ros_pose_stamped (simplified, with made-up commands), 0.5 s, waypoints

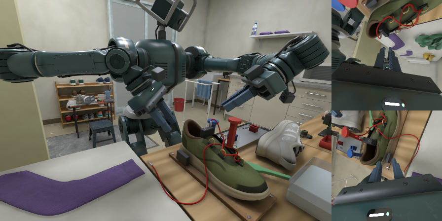R 392 -202 954, 34 51 -79, 49 -81 -32, 28. L 485 -76 1016, -50 -55 -67, 74 -67 0, 16. Base. Camera 722 -453 1129, -77 55 -31, 57 82 5
right_pose: {position: {x: 0.3920, y: -0.2025, z: 0.9542}, orientation: {x: -0.923, y: -0.210, z: -0.232, w: 0.224}}
right_gripper: {position: 0.0284}
left_pose: {position: {x: 0.4846, y: -0.0764, z: 1.0163}, orientation: {x: 0.837, y: 0.370, z: -0.369, w: 0.163}}
left_gripper: {position: 0.0155}
base: {forward: 0.0000, left: 0.0000, turn_left: 0.000}

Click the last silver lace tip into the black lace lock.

right_pose: {position: {x: 0.3700, y: -0.2273, z: 0.8989}, orientation: {x: -0.994, y: -0.043, z: -0.073, w: 0.067}}
left_pose: {position: {x: 0.4848, y: -0.0763, z: 1.0161}, orientation: {x: 0.837, y: 0.370, z: -0.369, w: 0.163}}
base: {forward: -0.0001, left: 0.0000, turn_left: 0.000}
